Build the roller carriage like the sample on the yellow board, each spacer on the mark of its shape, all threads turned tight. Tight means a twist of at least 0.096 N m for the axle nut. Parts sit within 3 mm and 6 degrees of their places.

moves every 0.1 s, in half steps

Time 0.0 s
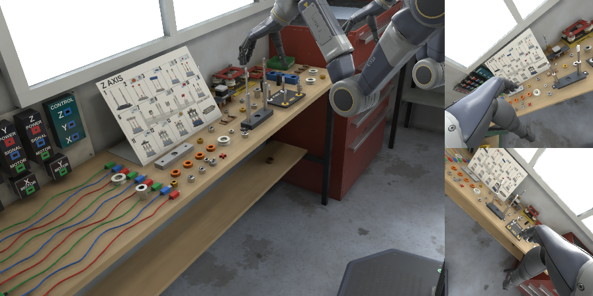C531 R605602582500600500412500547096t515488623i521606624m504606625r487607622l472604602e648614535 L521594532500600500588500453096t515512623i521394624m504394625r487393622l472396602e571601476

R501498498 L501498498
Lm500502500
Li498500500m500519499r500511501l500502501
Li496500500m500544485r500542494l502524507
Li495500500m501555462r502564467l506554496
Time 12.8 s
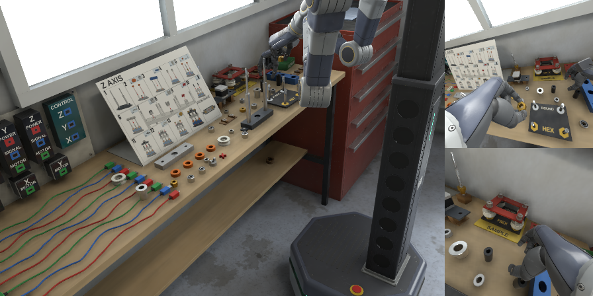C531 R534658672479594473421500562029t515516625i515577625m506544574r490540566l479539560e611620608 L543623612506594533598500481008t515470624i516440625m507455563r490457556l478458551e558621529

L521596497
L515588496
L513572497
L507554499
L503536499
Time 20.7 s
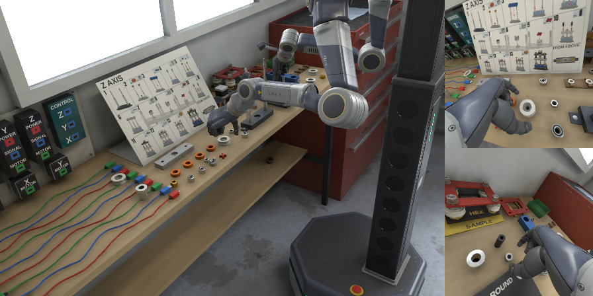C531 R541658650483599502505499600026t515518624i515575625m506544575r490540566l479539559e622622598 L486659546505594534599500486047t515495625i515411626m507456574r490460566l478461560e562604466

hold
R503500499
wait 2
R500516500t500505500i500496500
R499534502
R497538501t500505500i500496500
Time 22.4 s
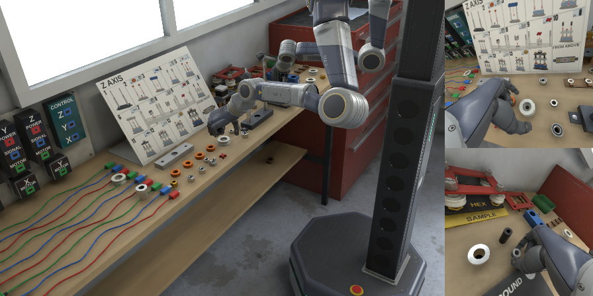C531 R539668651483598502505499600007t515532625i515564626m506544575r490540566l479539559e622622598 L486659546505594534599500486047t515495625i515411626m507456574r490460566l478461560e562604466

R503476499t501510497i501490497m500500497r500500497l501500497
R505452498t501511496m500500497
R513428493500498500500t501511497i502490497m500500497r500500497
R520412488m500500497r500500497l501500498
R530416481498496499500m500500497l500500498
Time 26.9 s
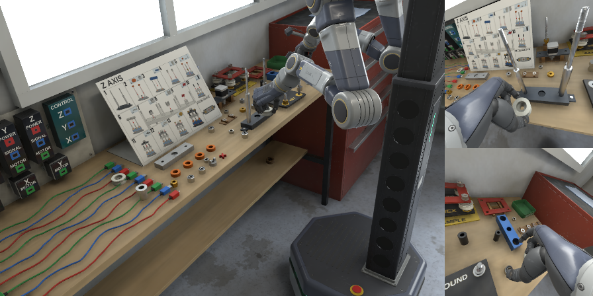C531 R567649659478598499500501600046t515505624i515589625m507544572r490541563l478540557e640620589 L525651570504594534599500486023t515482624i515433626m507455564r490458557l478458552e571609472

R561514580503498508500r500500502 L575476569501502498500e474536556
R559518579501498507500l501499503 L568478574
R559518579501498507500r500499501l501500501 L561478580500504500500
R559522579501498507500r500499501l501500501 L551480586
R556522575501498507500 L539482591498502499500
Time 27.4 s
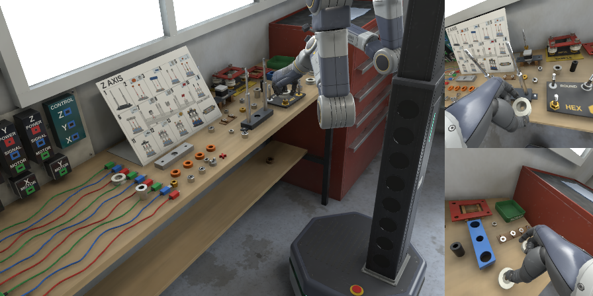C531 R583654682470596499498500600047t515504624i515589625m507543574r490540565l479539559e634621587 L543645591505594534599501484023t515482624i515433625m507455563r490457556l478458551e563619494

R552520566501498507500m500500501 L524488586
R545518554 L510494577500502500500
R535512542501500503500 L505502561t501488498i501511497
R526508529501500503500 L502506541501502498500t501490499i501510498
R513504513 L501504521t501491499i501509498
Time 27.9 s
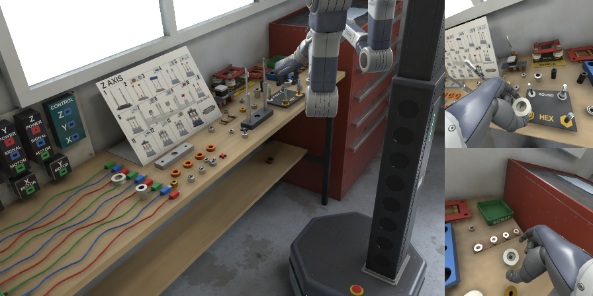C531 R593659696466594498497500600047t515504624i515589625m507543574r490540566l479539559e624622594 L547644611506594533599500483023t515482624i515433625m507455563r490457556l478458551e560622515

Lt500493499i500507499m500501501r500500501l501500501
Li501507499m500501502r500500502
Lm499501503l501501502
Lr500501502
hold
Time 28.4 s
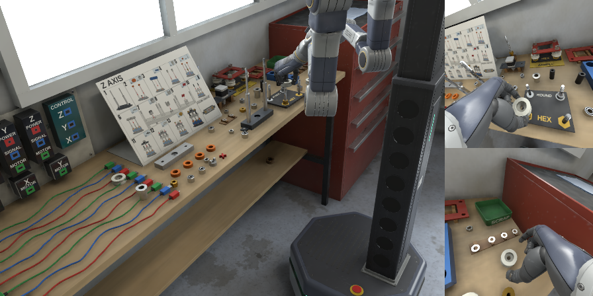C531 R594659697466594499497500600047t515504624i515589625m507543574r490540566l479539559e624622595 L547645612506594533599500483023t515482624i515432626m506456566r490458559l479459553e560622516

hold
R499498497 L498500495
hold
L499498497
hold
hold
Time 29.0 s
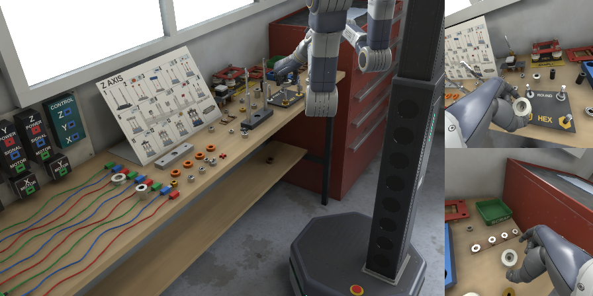C531 R594659697466594499497500600047t515504624i515589625m507543574r490540566l479539559e624622595 L546645612506594533599500483023t515482624i515432626m506456566r490459559l479459553e560622516

R497516496t500505500i500495500 L499504497501500503500
R494532495 L498508499503500504500
R491536495i500495500 L498510499
R490532497t500504500i500495500 L498510499502500501500
R493522496t500504500i500495500 L499510497
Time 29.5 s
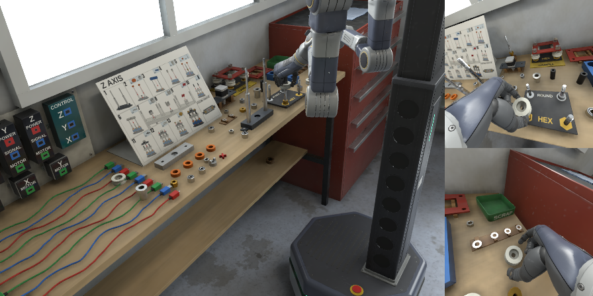C531 R592666696466594499497500600039t515509624i515583625m507543575r490540566l479539559e624622594 L546647612505594535598502483023t515482624i515432626m506456566r490459559l479459553e560622515

R495512497t500504500i500495500 L501510498
Rt500504500i500495500 L501514498
R499500497t500503500i500495500 L502520496
Rt500504500i500495500 L500526496
Rt500504500i500495500 L501532498
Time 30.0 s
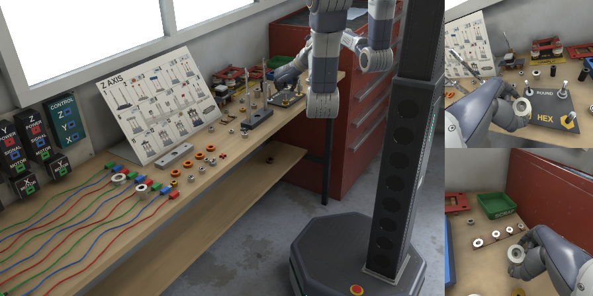C531 R591668696466594499497500600030t515514624i515575625m507543575r490540566l479539559e625622594 L546652612504594535598502483023t515482624i515432626m506456566r490459559l479459553e560622513

Rt500504500i500495500 L501536498
Rt500505500i500495500 L501534498
Rt500505500i500495500 L501524498
Rt500505500i500495500 L499512497
Ri500496499m500500499
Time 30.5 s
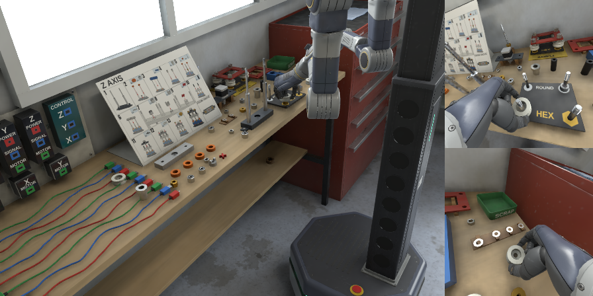C531 R591668696466594499497500600024t515517625i515570626m507543574r490540566l479539559e625622594 L546660612505594535599502483023t515482624i515432626m506456566r490459559l479459553e560622512

Rt500508499i501493498m500500497r500500498l500500498
Rt500507499i501494499r500500497 L501498498
Rt500506499i501496499m500500497l500500497
Rt500505499m500500497r500500497
Rm500500497r500500497l501501498
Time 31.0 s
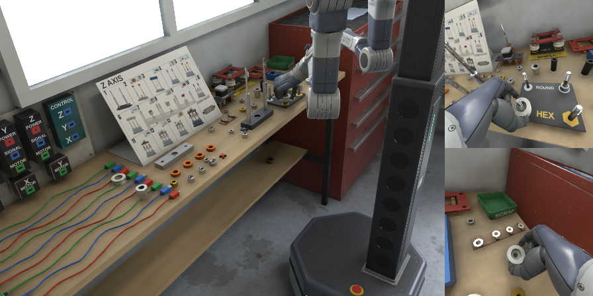C531 R591668696466594499497500600024t515517624i516569625m507543570r490540562l479539556e624622594 L546660612504594535599502483023t515482624i515432626m506456566r490459559l479459553e560622512

R496490494m500500497l501501498 Lt500497500i500504499
R487476482r500501498l500501498 Lt500501500i500501500
R474462467 L501500498t500502500i500498500
R463454450 Lt500502500i500497500
R453454438m500501499 L502488496t500503500i500496500
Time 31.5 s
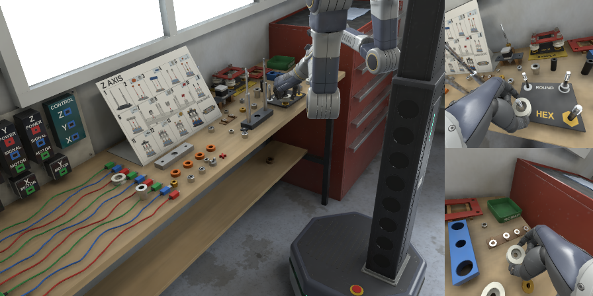C531 R584660688466594499497500600024t515518624i516570625m507543568r490541560l478541554e630622590 L546660612504594535599502483027t515485625i515429626m506456566r490459559l479459553e560622512

R446456430t500506499i500494499r500501499 L502466496t500507500i500489500m500500502r500500502l500500501
R443458426499502502500t500508499i500493499m500501498r500501498l500500499 L501448498t500507500i500489500m500501505r500502503l500500503
R443462426t501509499i501492498m500500497l500501498 L498438499t500504500m500500506r500502503
R442464428500502500500t501510499i501490498m500500497r500501498 L496424498t500499500i500498500m500500505r500502503l500500503
R440466427t501510499i502489498r500501498l500501498 L494406495t500497500m500500503r500500502
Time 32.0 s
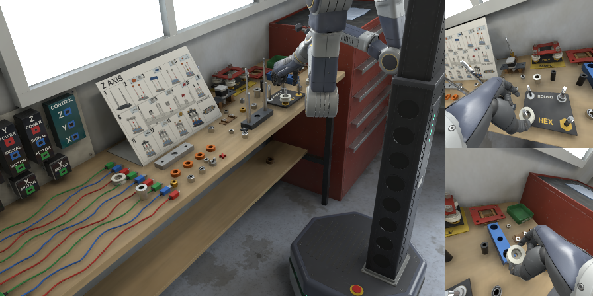C531 R568649668466594500499499600023t515518624i515569625m507544564r490542557l478541552e639620586 L545642612504594535599502483038t515490625i515418626m506456572r490461563l478460557e560622515

R441468426m500501499 L490398493m500500502r500500502l500500502
R441470426499502502500 L485396490r500500502
R444476429t501511498 L481396488m500500501r500500502
R449488436 L481396488l501501501
R459498448 L472404484r500499501
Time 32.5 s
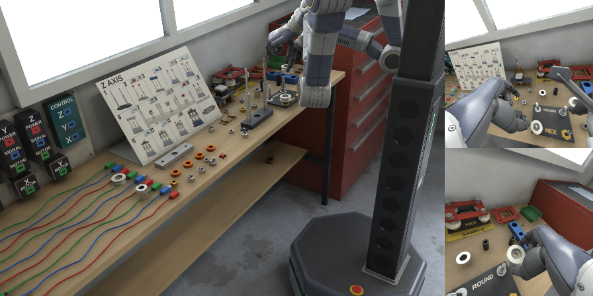C531 R553643649466594501500499600023t515519624i516569625m507545563r490543556l478542551e639620591 L540613609505594535598502483035t515488625i515419626m506457574r490461565l478460559e557620529

R469504460498500499500t501508499i501491498m500500499 L454418472500498500500
R482506473t501507499i501493498 L435436460l500501501
R493502487t501503500i500496499m500500501l501500500 L421454453500498500500
Rm500499502r500500501l501499501 L414472448
Rm500499503r500499502l501499502 L412484444500498500500
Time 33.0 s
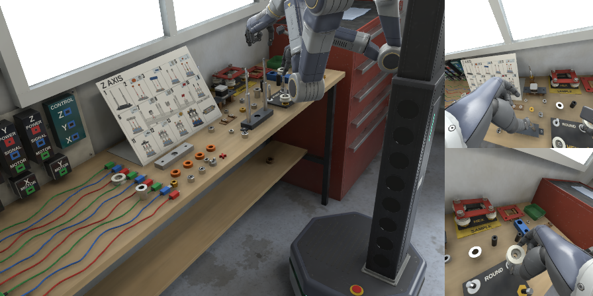C531 R549644645466594500500500600024t516517624i515569625m507545564r490543557l478541552e638621592 L520600598505594535599501484035t515488625i515419626m506457574r490460566l478461560e552618535

Rt500505499 L413494442500496500500
L414502439
L415506437499498502500
L417510434499496502500
L422520432500496500500
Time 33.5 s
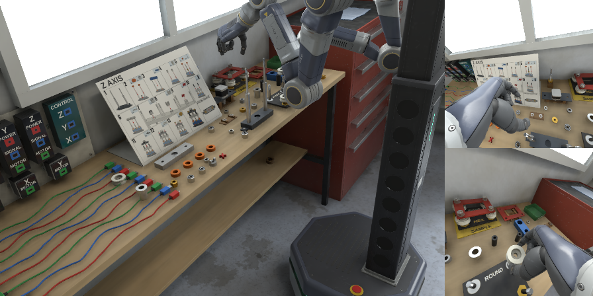C531 R549644645466594500500500600024t515518624i515569625m507544566r490542558l479541553e638621592 L495601580504594535599501487035t515488625i515419626m506457574r490460566l478461560e549619530

L427532432
L432540430500498500500
Rm500500501r500500501l500500501 L438544428499496502500
L441546426499496502500
L445546423
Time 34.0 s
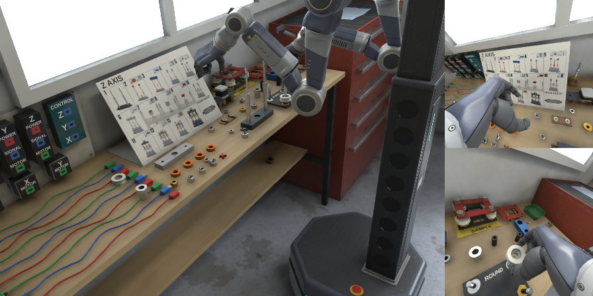C531 R549644645466594500500500600024t515518624i515569625m507544566r490542559l478541554e638621592 L477613560503594535599500489035t515488625i515419626m506457574r490460566l478461560e552621523

L448546420500496500500
L452546418
L455546417
L458546414499498502500
L461544413499496502500
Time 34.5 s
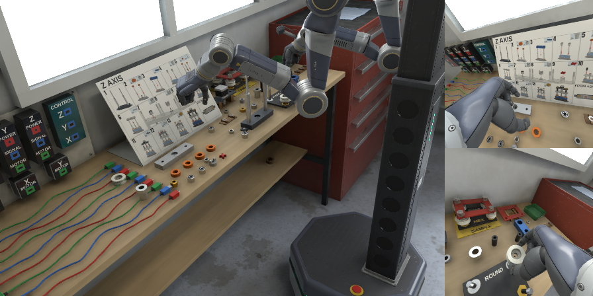C531 R549644645466594500500500600024t515518624i515569625m507544566r490542559l478541554e638621592 L463627537503594535600500491035t515488625i515419626m506457574r490460566l478461560e553621520

L465544413
L469544410
L470542409500496500500
L471542407
L475544407497498501500
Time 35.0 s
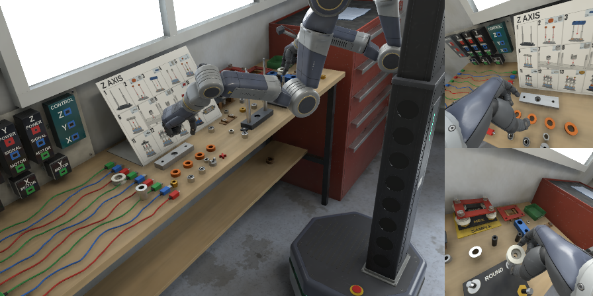C531 R549644645466594500500500600024t515518624i515569625m507544566r490542559l478541554e638621592 L454639512502594535600500494035t515488625i515419626m506457574r490460566l478461560e545620520

L477544408497498501500
L477544408
L481548419500498500500e454486488
L487554437
L491550455497498501500
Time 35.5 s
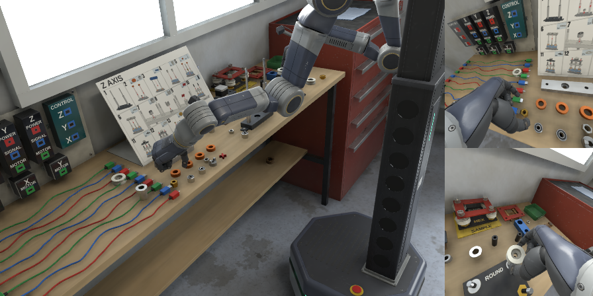C531 R549644645466594500500500600024t515518624i515569625m507544566r490542559l478541554e638621592 L448654490502594535600500495035t515488625i515419626m506457574r490460566l478461560e533616516

L496540469
L498524481
L501508494
hold
Rt499504500
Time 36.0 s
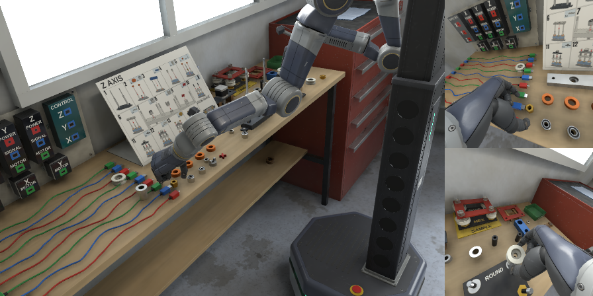C531 R549644645466594500500500600024t515518624i515569625m507544566r490542559l478541554e638621592 L448659487502594534600500495035t515488625i515419626m506457574r490460566l478461560e531616514

L502498501
hold
hold
R504500502 L504496502
R505500503
hold
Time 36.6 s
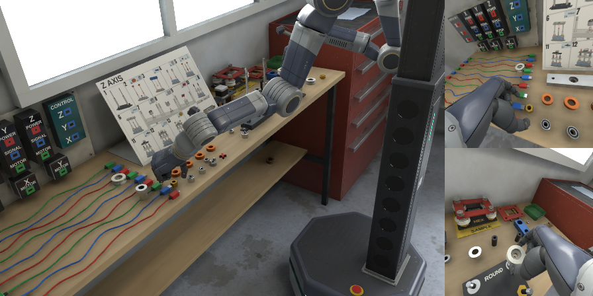C531 R549644645466594500500500600024t514518624i515569625m507544566r490542559l478541554e638621592 L448659487502594534600500495035t515488625i515419626m506457574r490460566l478461560e531616515

hold
hold
R504506502 L501514507t501492500i500508500
R504514502 L500530513500502500500t501488500i500512500
R504514500 L499536515t500493500i500504499
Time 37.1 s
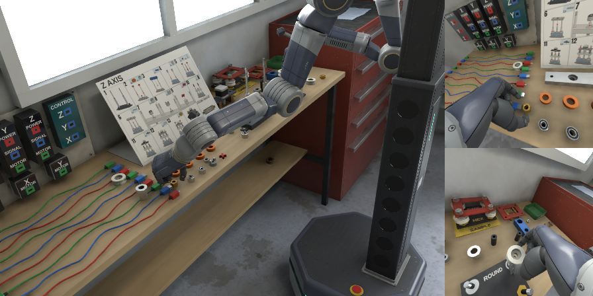C531 R550646645466594500500500600024t514518624i515569625m507544566r490542559l478541554e638621592 L447663489502594534600500495023t515480625i515427626m506457574r490460566l478461560e532616515

R504510500 L500532513t500495499i500506498m500500499r500500499l501500499
R503510499 L502522510t500499500i500503500m500500501r500499500l501500500
R502512501 L504514504t500499500i500503500m500499500r500499500
R502516501t501505499 L504506502t500495499i500506499m500500499r500500499l500500499
R504518500 Lt500498500i500501500m500499500r500501500l500499500
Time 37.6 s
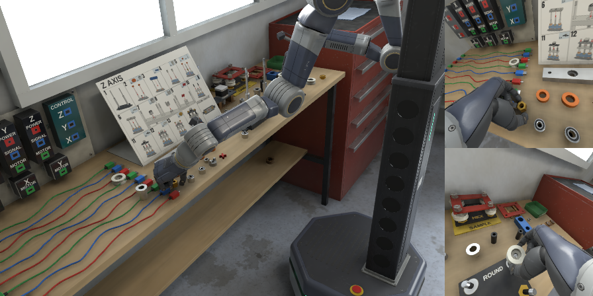C531 R550650645466594500500500600024t515518624i515569625m507544566r490542559l478541554e640621592 L447668490502594534600500495016t515476624i515432625m506456573r490460565l479461559e533617515

R504524500 Lt500497500i500503500
R502532501 Lt500494499i500506499m500500498r500500498l500500499
R502536501 Lt500501500i500499500m500500501r500499500l500501500
R503536499
R503524499 Lr500500502l500500501
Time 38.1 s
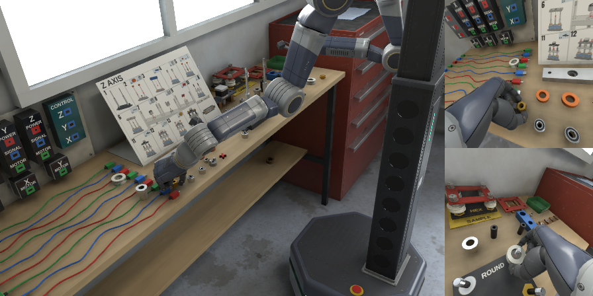C531 R550659645466594500500500600024t515518624i515569625m507544566r490542559l478541554e641620591 L447668491502594534600500494016t515475624i516432625m506456574r490459565l479461559e533617515

R502512501
hold
hold
hold
Lt500495500i500504500
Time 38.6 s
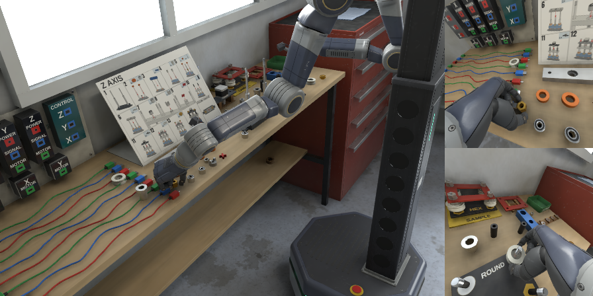C531 R550660645466594500500500600024t515518624i515569625m507544566r490542559l478541554e641620591 L447668491502594534600500495017t515476624i516431625m506456575r490460566l479461560e533617515

hold
hold
Lt500496500i500504500
Li500504500
Lt500497500i500504500
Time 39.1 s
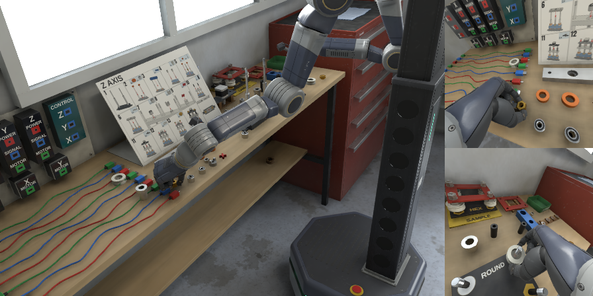C531 R550660645466594500500500600024t515518624i515569625m507544566r490542559l478541554e641620591 L447668491502594534600500495009t515470624i516437626m506456575r490460566l479461560e533617515

Lt500501500i499500500
Lt500497499i500504499m500500499r500500499l500500499
Lt500492498i501508498m500500497r500500497l501500497
Lt501489497i502511497
Lm500500497r500500497
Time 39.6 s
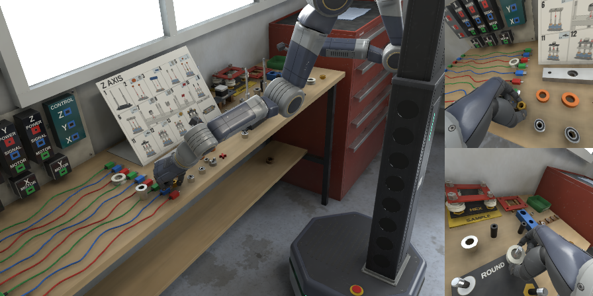C531 R550660645466594500500500600024t515518624i515569625m507544566r490542559l478541554e641620591 L447668491502594534600500494007t515469624i516439625m506456572r490460564l479461557e533617515

Lt501489497i502510497m500500497r500500497l501500497
Li501510497m500500497r500500497
Lm500500497r500500497
Lm500500497r500500497l500500498
Rt500502500i500498500 L508488511
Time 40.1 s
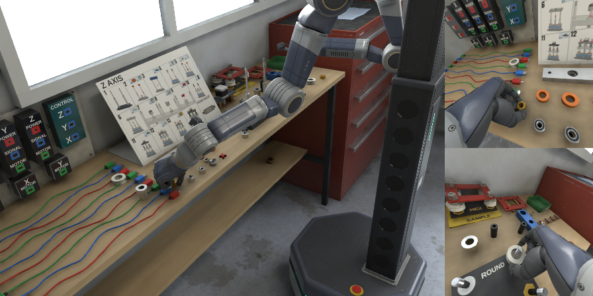C531 R550660645466594500500500600024t515518624i515570625m507544566r490542559l478541554e641620591 L447668491502594534600500495007t515469624i515439625m506456567r491460559l479461554e533617515

Rt500499500i500499500 L515468528t501489497m500500497r500499497l500499498
R503500499t500498500i500501500 L525456548500502500500
Rt500497500i500503500 L534452571m500500497l500499499
R503490499t500496500i500504500 L540454585500502500500
R503468499t500493500i500511500m500500502r500500502l500500501 L542460590497502501500m500499498r499499499l500499499
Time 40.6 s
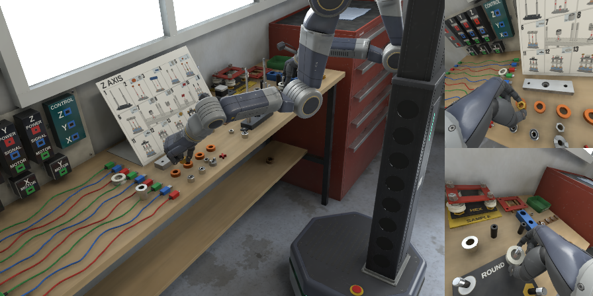C531 R550659645466594500500500600030t515514624i515573625m507544567r490542559l478541554e641620591 L456656508502594533600500493007t515469624i515439625m506456564r491459557l479460552e547620519

R509450505501496503500t500487500i500516500m500499505r500498503l500500502 L543466593497502501500
R520448514500490504500t500491500i500514500m500500505r500498503 L543468596500504500500
R539460529499480506500t500495500m500500505r500498503l500500502 L542466595500504500500r500498499
R562478545498468508500r500500502e542484470 L543466593498504499500
R578498555496464512500r500500502l500500502e540482469 L544468594497502501500
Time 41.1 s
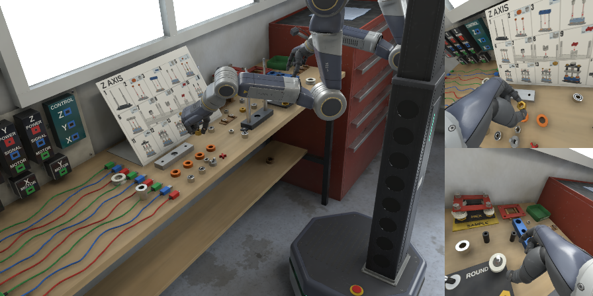C531 R560649653462592492481501598047t515504624i515589626m507544573r490540564l478541557e647618586 L467647535503595530600500490007t515469624i515439625m506455563r490457556l478459551e564622515

R580514558498466513500r500500502e526488475 L543470596497502501500
R579526560498470513500m499500501r500501502l501498502 L542470595498504499500
R576532558496472512500l501498502 L542470595496504498500
R570532553496474512500 L543470593496502500500
R562528547497476510500 L544470594497502501500
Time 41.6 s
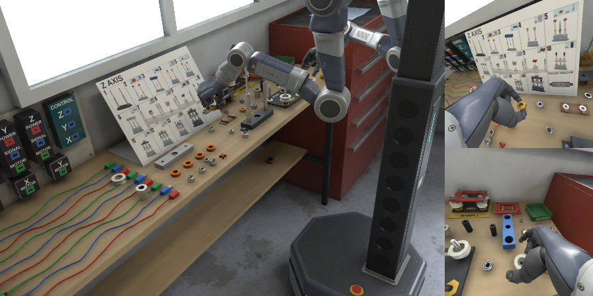C531 R581657668456587477455501589047t515504624i515589626m506544574r490540566l479539560e646618584 L479639561503596526599500488007t515469624i515439625m506455563r490457556l478459551e567622511

R549522536499480506500 L545472592497504501500
R537516525500486504500 L548472591496504500500
R524510514498492504500 L552474589496502500500
R512504504 L554478588496502500500
L559480588496502500500
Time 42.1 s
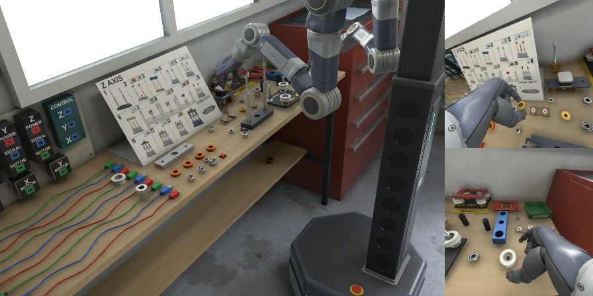C531 R587660673455584471447500585047t515504624i515589626m506544574r490541566l479539560e630622590 L493632587503598522599500485007t515469624i515439625m506455563r490457556l478459551e560622516

L562484585496502500500
L566488583496502500500
L569492582496502500500
L572496579
L577498575498502499500
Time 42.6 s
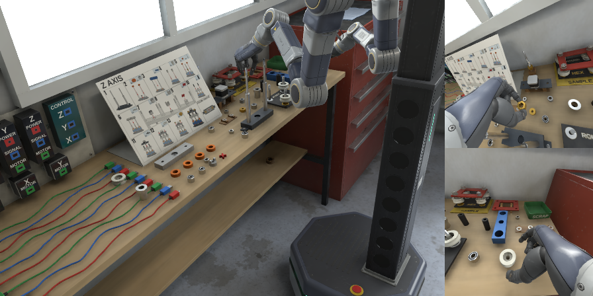C531 R587660673455585472447500585047t515504624i515589626m506544574r490541566l479539560e631622590 L512630610503598518599500484007t515469624i515439625m506455563r490457556l478459551e553620529

L581500566500504500500
L587504559
L591512550505502498500
L595522539508500497500
L596530528511500496500
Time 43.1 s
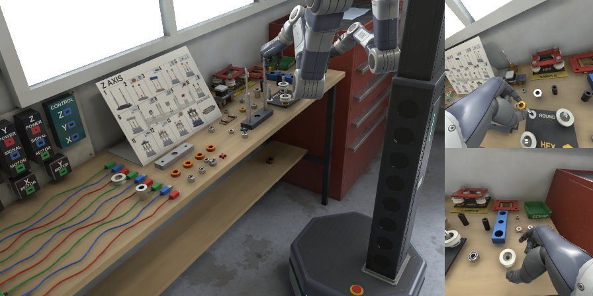C531 R588660673455585472447500585047t515504624i515589626m506544574r490541566l479539560e631622590 L537634626504598522599500483007t515469624i515439625m506455563r490457556l478459551e555618538

L597534522513500497500
L592534517513500497500
L585532514513500497500
L572528512511502496500
L558522509508502497500
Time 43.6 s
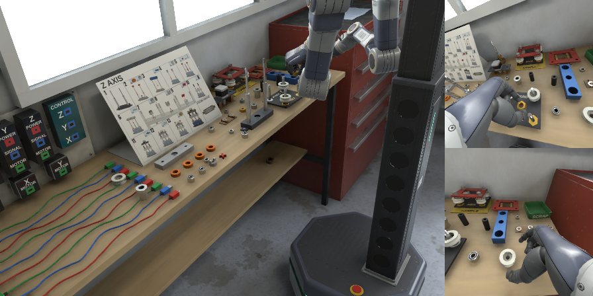C531 R588660673455585472447500585047t515504624i515589626m506544574r490541566l479539560e631622590 L561643631506595532598500482007t515469624i515439625m506455563r490457556l478459551e559618538

L539514506505500498500
L517504502
hold
hold
hold
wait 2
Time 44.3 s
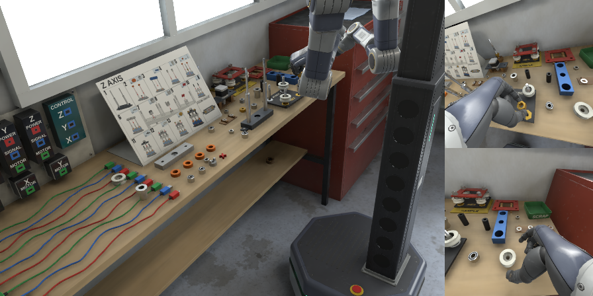C531 R587660673455585472447500585047t515504624i515589626m506544574r490541566l479539560e631622590 L564644632506594533598500482007t515469624i515439625m506455563r490457556l478459551e560618539

R500498496 L500500496
R498498495
hold
L499498497
hold
L499502497
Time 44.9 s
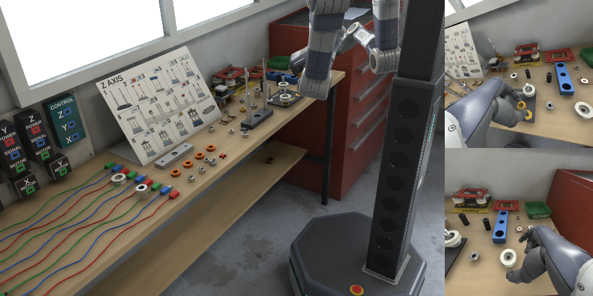C531 R587660673455585472447500585047t515504624i515589626m506544574r490541566l479539560e631621590 L564645632506594533598499482007t515469624i515439625m506455563r490457556l478459551e560618539

L496506498502498501500
L495510497
L496510498500498500500
L499510497
L501510498
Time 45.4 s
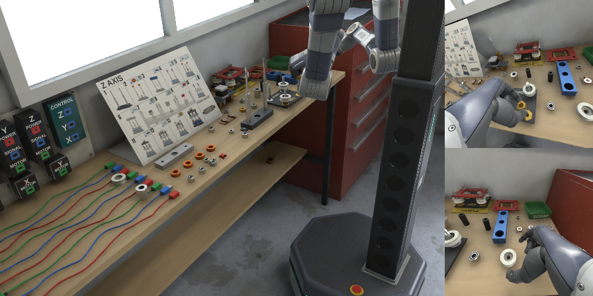C531 R587660673455585472447500585047t515504624i515589626m506544574r490541566l479539560e631621590 L563648632506594534599500484007t515469624i515439625m506455563r490457556l478459551e560618538

L501512498
L499516497
L500522496
L499528497
L499534497
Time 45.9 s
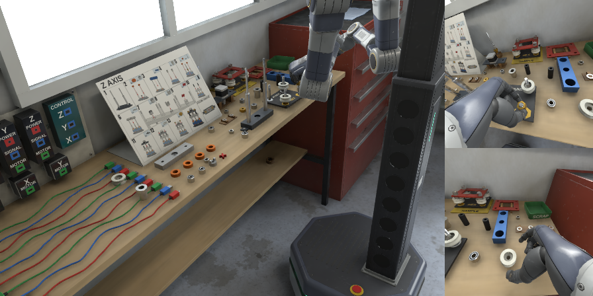C531 R587660673455585472447500585047t515504624i515589626m506544574r490541566l479539560e631621590 L563654632506594534599500484007t515469624i515439625m506455563r490457556l478459551e560618537

L501538498
L499538497
L499534497
L499526497
L499516497
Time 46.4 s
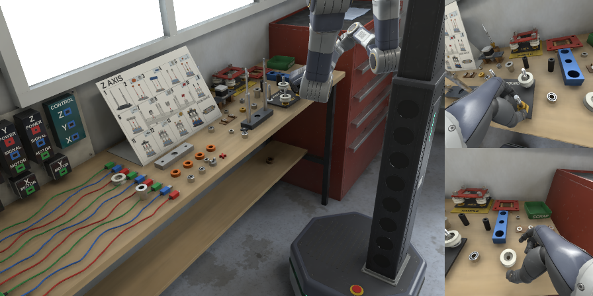C531 R587660673455585472447500585047t515504624i515589626m506544574r490541566l479539560e631621590 L563663632506594534599500484007t515469624i515439625m506455563r490457556l478459551e560619536

hold
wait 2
L501500498t500494499i501505499
L501498498t500499500i500500501
L499478497t500501500i500499500
L499456497t500503500i499498500
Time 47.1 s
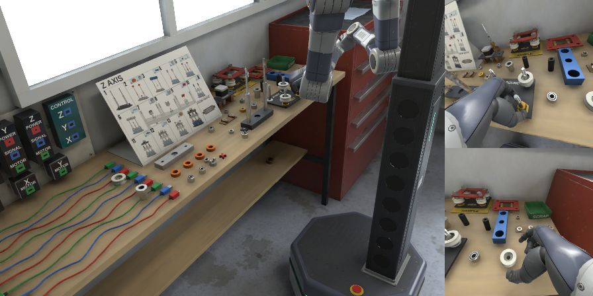C531 R587660673455585472447500585047t515504624i515589626m506544574r490541566l479539560e631621590 L563662632506594534599500484009t515470624i515437626m506455563r490457556l478459551e560619536

R501498498 L501442498t501504500i500496499
L499436497t501508500i500491500m500500502r500501502l500501502
L484426496500492500500t500512500i500486500m500502506r500503503l501503503
L466422496500484500500m500500506r500502506l500502505
L440446494500472500500m500500506r500501504
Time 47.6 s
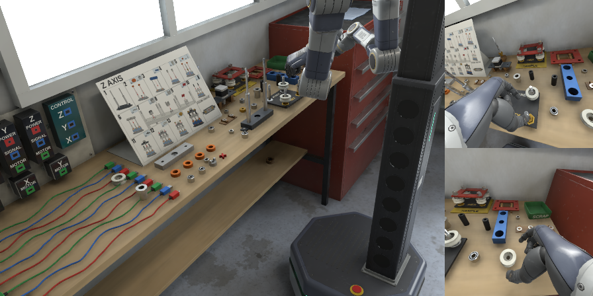C531 R587660673455585472447500585047t515504624i515589626m506544574r490541566l479539560e631621590 L559643631504594534599500490027t515482624i515424626m506456568r490460559l479461554e560618539

L415478491500460500500m500500506l500500503
L404496490500454500500r500500502
L403506492499454502500r500500502l501500502
L406520491499454502500r500500502
L409532490500456500500m500500501r500500502l501500502
